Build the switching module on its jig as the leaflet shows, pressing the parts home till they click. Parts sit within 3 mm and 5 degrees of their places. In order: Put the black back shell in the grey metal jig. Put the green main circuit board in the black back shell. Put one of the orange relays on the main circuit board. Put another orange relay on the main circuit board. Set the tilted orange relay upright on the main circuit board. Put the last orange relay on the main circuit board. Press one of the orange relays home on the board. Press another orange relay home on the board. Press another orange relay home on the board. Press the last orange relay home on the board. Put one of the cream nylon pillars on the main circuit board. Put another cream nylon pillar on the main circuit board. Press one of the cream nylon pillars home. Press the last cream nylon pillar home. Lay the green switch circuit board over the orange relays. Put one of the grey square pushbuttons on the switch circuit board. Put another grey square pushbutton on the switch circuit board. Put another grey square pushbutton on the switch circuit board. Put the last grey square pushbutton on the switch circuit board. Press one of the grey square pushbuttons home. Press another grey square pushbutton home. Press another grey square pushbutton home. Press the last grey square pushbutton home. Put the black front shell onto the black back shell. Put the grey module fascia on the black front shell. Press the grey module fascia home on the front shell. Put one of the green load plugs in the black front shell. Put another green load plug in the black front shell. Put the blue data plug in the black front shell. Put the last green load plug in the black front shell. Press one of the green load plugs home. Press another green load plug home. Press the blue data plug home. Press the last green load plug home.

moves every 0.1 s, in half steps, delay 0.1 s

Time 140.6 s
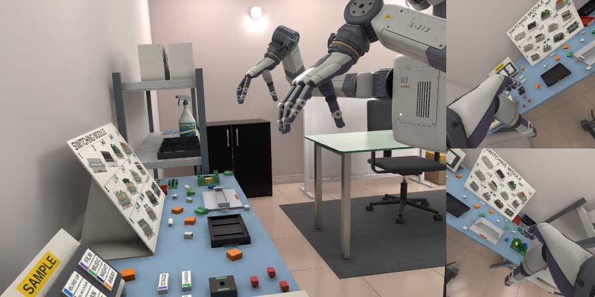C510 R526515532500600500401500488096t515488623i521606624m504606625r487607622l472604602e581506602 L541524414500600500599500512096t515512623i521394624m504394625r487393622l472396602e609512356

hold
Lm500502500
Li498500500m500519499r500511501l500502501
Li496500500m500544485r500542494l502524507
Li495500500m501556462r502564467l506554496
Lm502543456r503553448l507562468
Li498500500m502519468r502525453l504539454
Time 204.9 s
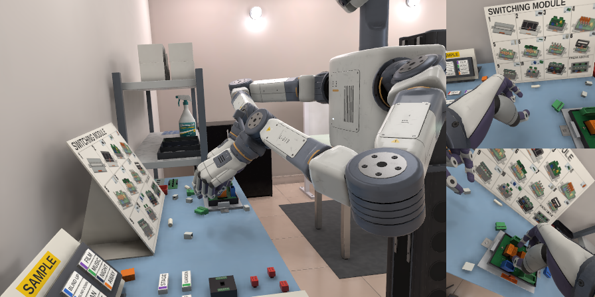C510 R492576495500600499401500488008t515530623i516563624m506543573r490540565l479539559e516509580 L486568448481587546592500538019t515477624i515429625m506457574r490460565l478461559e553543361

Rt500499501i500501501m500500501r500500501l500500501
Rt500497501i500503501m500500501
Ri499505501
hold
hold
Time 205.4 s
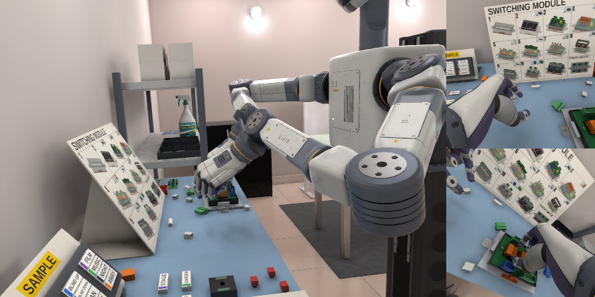C510 R492576495500600499401500488013t515527624i515567625m507543574r490540566l478539560e516509580 L486568448481587546592500538019t515477624i515429625m506457574r490460565l478461559e553543361

R500504500
R500508500
R500510500501500499500
R500510500
R500510500
R501510501
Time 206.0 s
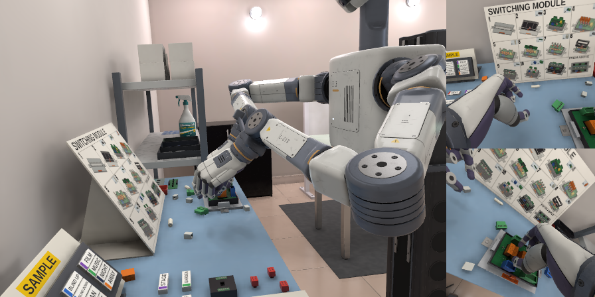C510 R492578495500600500401500488012t515528624i515567625m507543574r490540566l478539560e515510580 L486568448481587546592500538019t515477624i515429625m506457574r490460565l478461559e553543361

R501508501t500498500
Rt499497501
hold
Rt499496501
Rt500499500i501499500
Rt500505499i501494499m500500499r500500499l501500499
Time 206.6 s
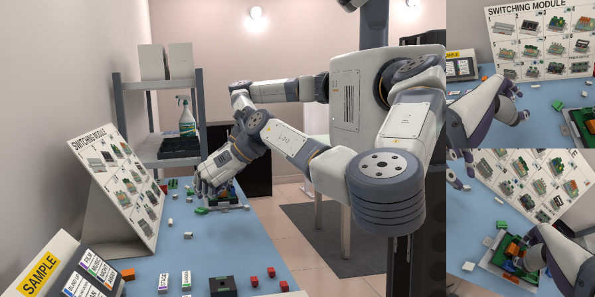C510 R492578495500600500401500488011t515529624i515567625m507543574r490540566l478539560e515510580 L486568448481587546592500538019t515477624i515429625m506457574r490460565l478461559e553543361

R500506500t501511497i502489497m500500497r500500497l501500497
Rt501513497i502487497
Rm500500497r500500497
Ri501488497m500500497r500500497l501500497
Rm500500497
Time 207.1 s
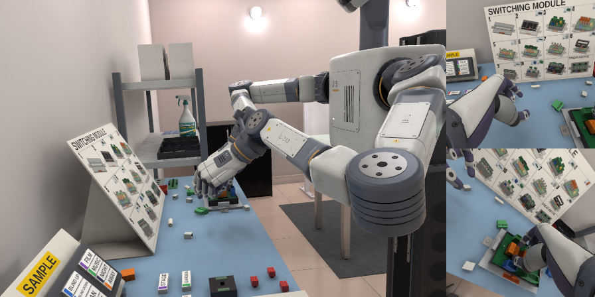C510 R492579495500600500401500488009t515530624i516565625m507544571r490540563l479539557e515511580 L486568448481587546592500538019t515477624i515429625m506457574r490460565l478461559e553543361

Rm500500497r500500497
Rm500500497r500500497l500500498
hold
Rm500500497r500501497l500501498
hold
R499498501
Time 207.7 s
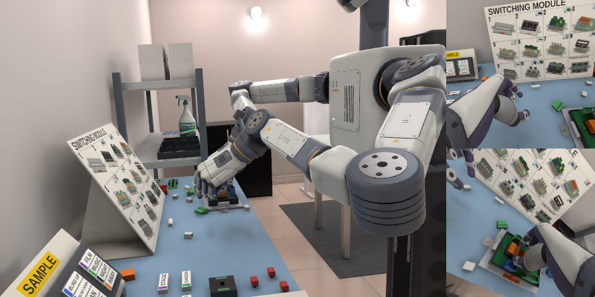C510 R492579495500600500401500488009t515530624i515565625m507544565r491540558l479540553e515511580 L486568448481587546592500538019t515477624i515429625m506457574r490460565l478461559e553543361

R499494501m500501498r499501499l500501499
R499488501
R500486503494500500500
R500492506482500499500r500501499l500501499
R499500510469500496500
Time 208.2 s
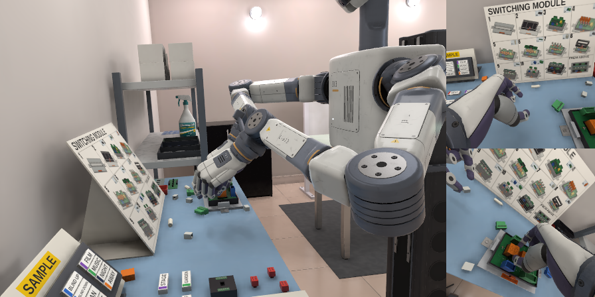C510 R492576495500600497401500488010t515530624i515565625m507545563r490541557l479541552e518510583 L486568448481587546592500538019t515477624i515429625m506457574r490460565l478461559e553543361

R496502513463500496500
R498502514462500495500
R501502511463500496500e556512554
R499502510463500496500e555512547
R498504511462500495500e556512545
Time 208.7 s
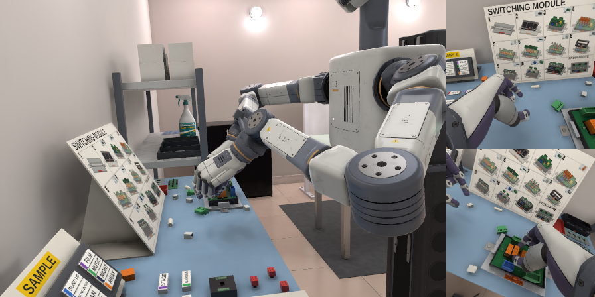C510 R492577497504595468401501488010t515530624i515565625m507545563r490542556l478542551e529514596 L486568448481587546593500538019t515477624i515429625m506457574r490460565l478461559e553543361

R498504511466500496500
R499502507480500498500
hold
hold
hold
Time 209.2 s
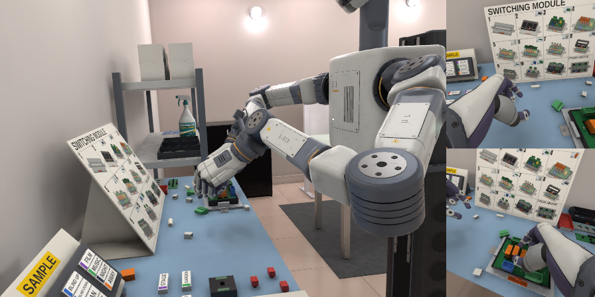C510 R492577498507585448401501487010t515530624i515565625m507545563r490542556l478542551e538516603 L486568448481587546592500538019t515477624i515429625m506457574r490460565l478461559e553543361

R500500503493500499500
R502500504487498499500
R502502504
hold
R499504499
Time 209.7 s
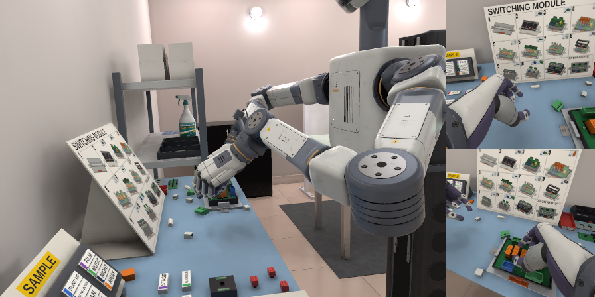C510 R492577498508582444401501486010t515530624i515565625m507545563r490542556l478542551e540517604 L486568448481587546592500538019t515477624i515429625m506457574r490460565l478461559e553543361

R499504499
R500504500
R500504500
R500504500
R500504500
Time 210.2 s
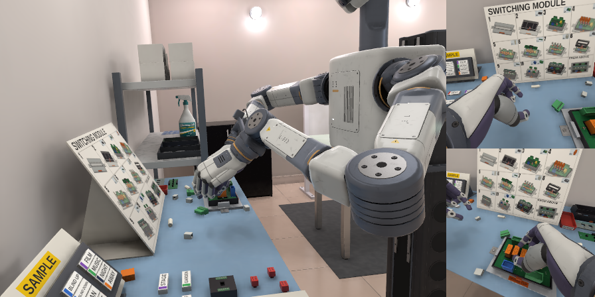C510 R492578498508582444401501486010t515530624i515565625m507545563r490542556l478542551e540518604 L486568448481587546592500538019t515477624i515429625m506457574r490460565l478461559e553543361

hold
R500502500
hold
hold
Rt501509498i501491498r500501500 Lt501501500i500499500
R500502500t500503499i500497499
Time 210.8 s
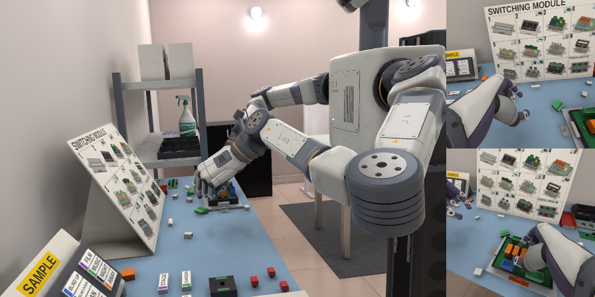C510 R492578498508582444401501487010t515530624i515565625m507545563r490542556l478542551e540518604 L486568448481587546592500538019t515477624i515429625m506457574r490460565l478461559e553543361

R500500500t500499500i500501500r500499500 Lt500501500
R500496500t500497500i500503500r500499500
R500494500t500496500i500504500 Li500501500
R500492500t500497500
R500486500
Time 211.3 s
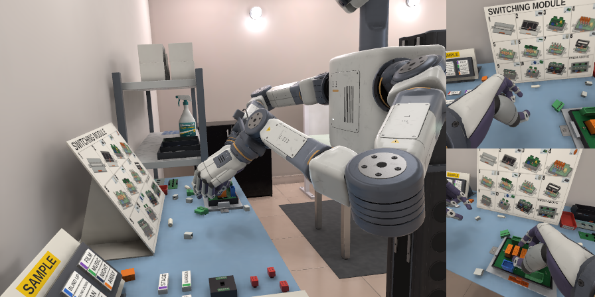C510 R492578498508582444401501487014t515528624i515569625m507545563r490542556l478542551e540517604 L486568448481587546592500538020t515478624i515429625m506457574r490460565l478461559e553543361

R500478503t500498500i500502500 L501494499499500499500
R495458512504502501500t500498500i500500501m500499502r500500502l500499501 L511470497494500500500
R488438525511506499500t500498500m500499506r500500504l500498504 L518442492486500501500e477464501
R478434551523510499500m500499508r500499503l500499503 L504436469469500499500e466444502
R468446577535514500500m500499507r500499506l501499505 L482446443453500495500
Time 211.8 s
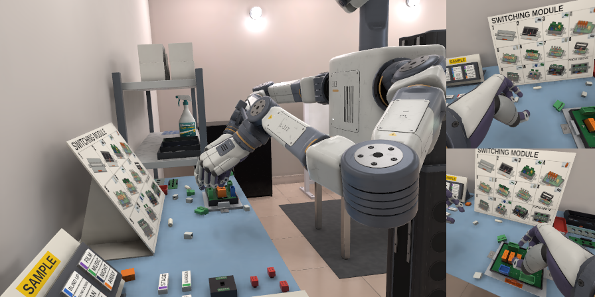C510 R489566504506587451400501491017t515525624i515570626m507543568r490541559l478540554e543511606 L488559445481591536592504538020t515478624i515429625m506457574r490460565l478461559e549536361

R459464593544518499500t500499500i500500499m499500505e510464504 L458470424444500493500
R455478597547520499500r500500504l500500503e501470501 L444492416443500489500
R454492599548520498500m500500502r500500502l500500502e494480497 L435512414444500484500
R459508593545518498500m500500502r500500502l500500502e488488492 L432522417448500483500
R467530575537516498500e485496492 L430532420452502481500
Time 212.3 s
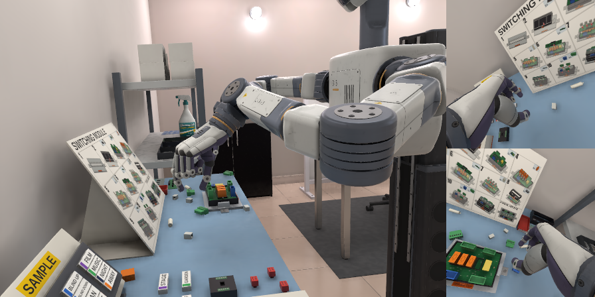C510 R478562530501599487400502508017t515524624i515570625m506543573r490540565l478540558e543504607 L474557421493599489594510534020t515478624i515429625m506457574r490460565l478461559e542524363

R476544554527512500500 L428540424455502481500
R486534528516506501500r500500501l500499501 L428550427459500479500
R495514509 L427556431464500481500
L432562438471500482500
L435568447477500487500
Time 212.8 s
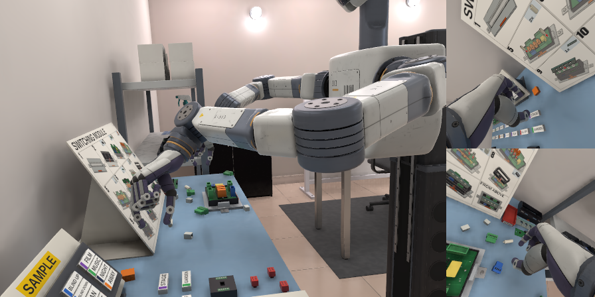C510 R474568537500600500401500514018t515524624i515570625m506543574r490540566l478539560e541505605 L457570401512589456595503531020t515478624i515429625m506457574r490460565l478461559e534523371

L444570460484500491500
L455564472491502495500
L474540487
hold
L500502503500500503500
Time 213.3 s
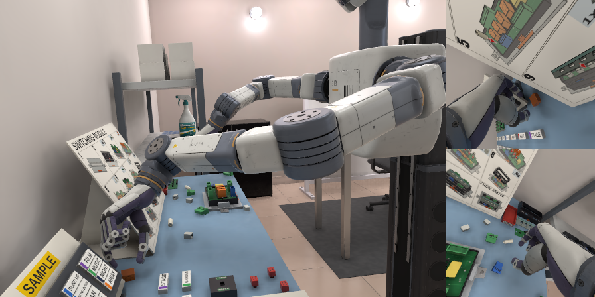C510 R474568537500600500401500514018t515524624i515570625m506543574r490540566l478539560e541505605 L448582394516585449595500530020t515478624i515429625m506457574r490460565l478461559e531527378

L501500501
L500502503
L499510501
L500520503e497502503
L501526501
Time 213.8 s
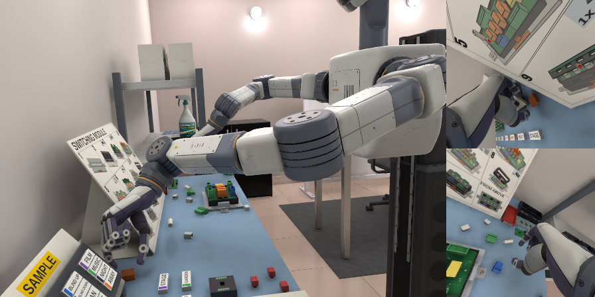C510 R474568537500600500401500514018t515524624i515570625m506543574r490540566l478539560e541505605 L448584394516585449595500531020t515478624i515429625m506457574r490460565l478461559e531528378

L500524503
L500522503
L500518500
hold
hold
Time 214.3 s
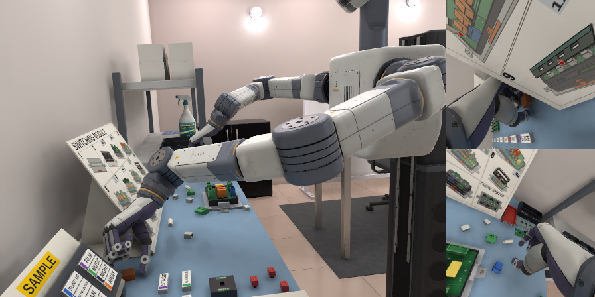C510 R474568537500600500401500514018t515524624i515570625m506543574r490540566l478539560e541506605 L448589394516585449595500530020t515478624i515429625m506457574r490460565l478461559e531530379

L500500500
hold
Lt500496500i500505500
hold
Lt500496500i500505500
Lt500496500i500505500
Lt500496500i500505500
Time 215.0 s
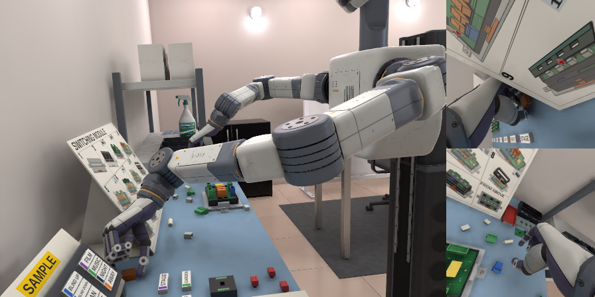C510 R474568537500600500401500514018t515524624i515570625m506543574r490540566l478539560e541506605 L448589395516585449595500530013t515473624i516434626m506457574r490460565l478461559e531530379

Lt500496500i500505500
Lt500498500i500504499
Lt501492498i501509497m500500498r500500498l500500499
Lt501487496i502513495m500500497r500500497l501500497
Lt501486496i502513496m500500497
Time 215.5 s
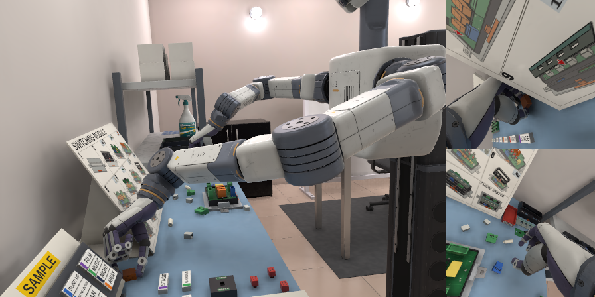C510 R474568537500600500401500514018t515524624i515570625m506543574r490540566l478539560e541506605 L448589395516585449595500530011t515472624i515437625m506456573r490460564l479461558e531530379

L501496501t501484496i502514496m500500497r500500497
L510476504t501485496m500500497r500500497l500500498
L520450508500502500500m500500497l500500498
L533428517500506500500m500500497r500500497l500499498
L547418526500510500500
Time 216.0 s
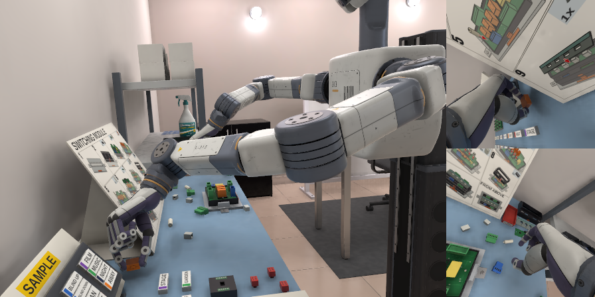C510 R474568537500600500401500514018t515524624i515570625m506543574r490540566l478539560e541506605 L452580396515585449596501529010t515472624i515437625m506456568r491460560l479460555e532527375

L557412538500516500500m500500497r499499497l500499498e518460462
L565414545500522500500e517460467
L571418556501530499500m500500497l500499498e517462469
L574428562500536497500e516470474
L574436567499542499500m500499498r500499499l500499498e513472480
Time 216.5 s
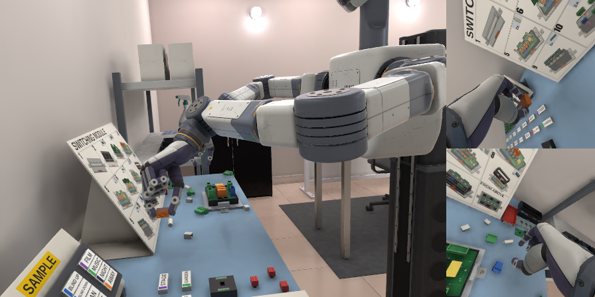C510 R474568537500600500401500514018t515524624i515570625m506543574r490540566l478539560e541505605 L468558409502585447600501506010t515472624i515437625m506456565r490459557l478459552e537518367

L574444576499548499500e513476480
L576454580501554499500e512476484
L576464585501560499500m500500499r500498499
L574476586501562499500
L566488585501562499500
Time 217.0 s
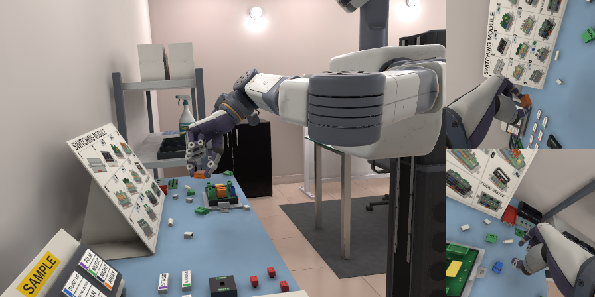C510 R474568537500600500401500514018t515524624i515570625m506543574r490540566l478539560e541506605 L484548428480585451593501464011t515472624i515437625m506455563r490458556l478458551e540513363

L559500583501562499500
L554512581501564499500
L546526577501564499500
L539540573500562500500e503518497
L529560569500562500500
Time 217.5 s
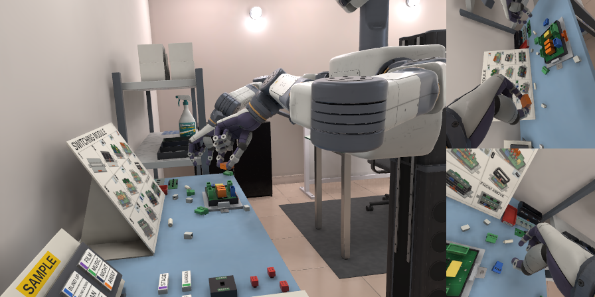C510 R474568537500600500401500514018t515524624i515570625m506543574r490540566l478539560e541506605 L497550450457585469559501420011t515472624i515437625m506455563r490457556l478458550e540515363

L517578564501560499500
L501598550501552499500
L483608533501542499500
L474604517501528499500
L471590506503516500500
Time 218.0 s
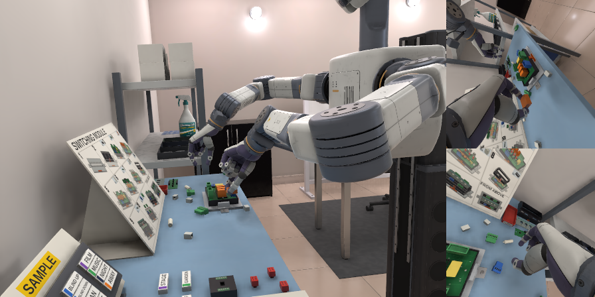C510 R474568537500600500401500514018t515524624i515570625m506543574r490540566l478539560e541506605 L498572463448585490519500402011t515472624i515437625m506455563r490457556l478458550e541525363

L474566498501508501500
L483542495
L489528498
L493524499e500506503
L497520500
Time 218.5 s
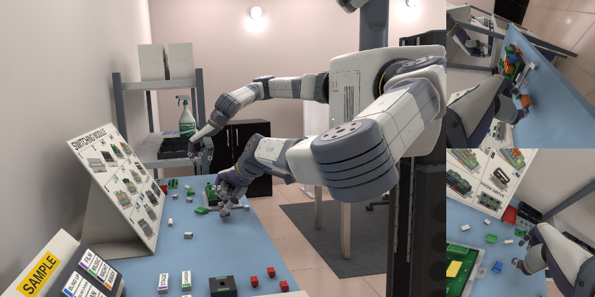C510 R474568537500600500401500514018t515524624i515570625m506543574r490540566l478539560e541506605 L493587463447585493514500401011t515472624i515437625m506455563r490457556l478458550e543532364

L499514499
L500510500
hold
hold
hold
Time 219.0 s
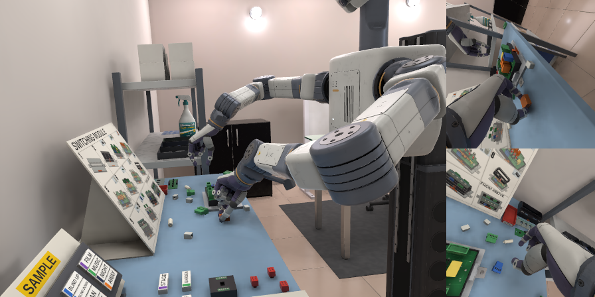C510 R474568537500600500401500514018t515524624i515570625m506543574r490540566l478539560e541506605 L492589463447585493514501401012t514473624i515436626m506455563r490457556l478458550e543533365

Lt501493498i501507498
Lt499500500i500501500
Lt500502500i500498500
Lt500504500i500496500
Lt500506500i500492500m500500502r500501502l500501501
Lm500503504r500503503l501502505
Lt501502500i500496500m500502508r500502506l500502504
Lm500501507r500501504l501502506
L499498499501500490500m500499506r500500503
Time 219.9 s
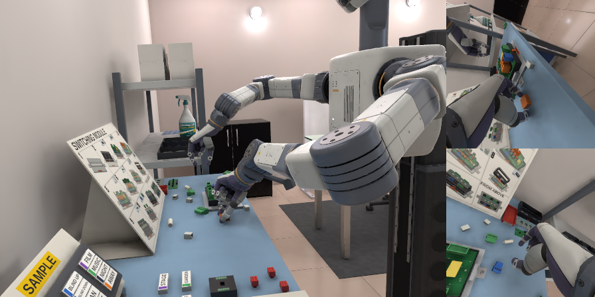C510 R474568537500600500401500514018t515524624i515570625m506543574r490540566l478539560e541506605 L492589463447585493514501401020t515478624i515428626m506458568r490460560l478460555e543533365

L496498499503502476500m500499504r500500502l501501504
L493498499504502463500r500500502
L490496499505500453500r500500502
L490496499505498447500r500500502
L490498499506498446500i500501500m500500501r500500502
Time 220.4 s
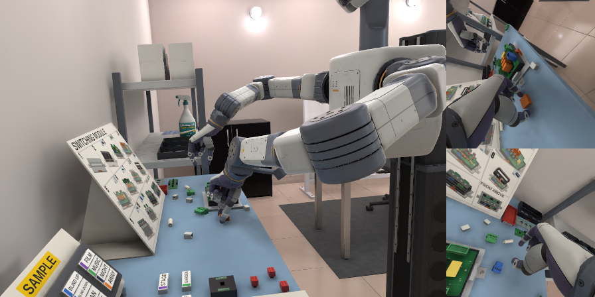C510 R474568537500600500401500514018t515524624i515570625m506543574r490540566l478539560e541506605 L492588462473596496513500401021t515478624i515428626m506457573r490460564l479461559e537523368

L490498499507500444500r500500502
L490500499509500443500
L490502502509500443500
L490502502507500444500
L492502500506500446500
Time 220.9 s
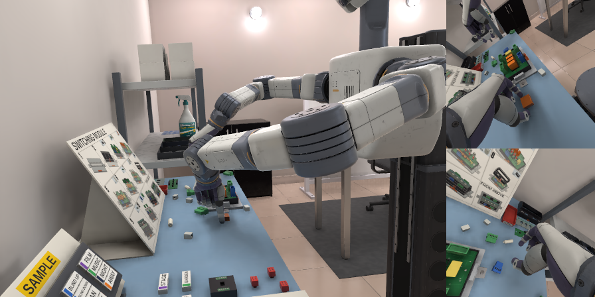C510 R474568537500600500401500514018t515524624i515570625m506543574r490540566l478539560e541506605 L491589462518598503514500401020t515478624i515429626m506457574r490460566l479461559e533526374

L492506500506500446500
L492506500506500452500e477522558
L493506499505500459500
L496506499503500470500t499500500
hold
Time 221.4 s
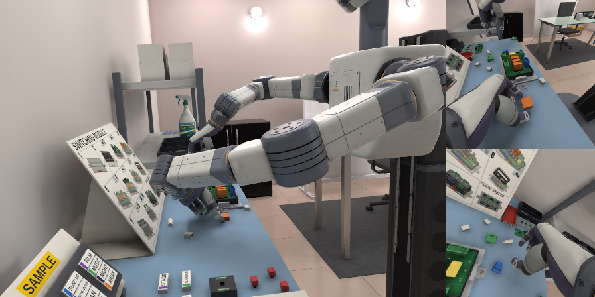C510 R474568537500600500401500514018t515524624i515570625m506543574r490540566l478539560e541505605 L490589462561579509514501401020t516478624i515429626m506457574r490460566l479461559e526534390

hold
hold
Lt499495500i500506500
hold
Li500506500
